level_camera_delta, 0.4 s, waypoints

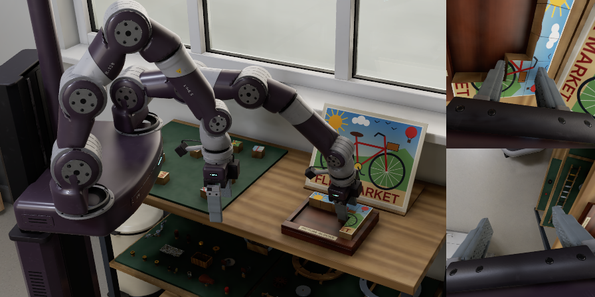R -53 834 1270, 0 100 0, 21 0 98, 94. L 282 1024 1508, 16 95 26, 53 -31 79, 48. Base. Camera 1085, -3 48 88, 100 6 0

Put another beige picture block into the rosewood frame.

R500500500 L455475520486499508505 B500500500
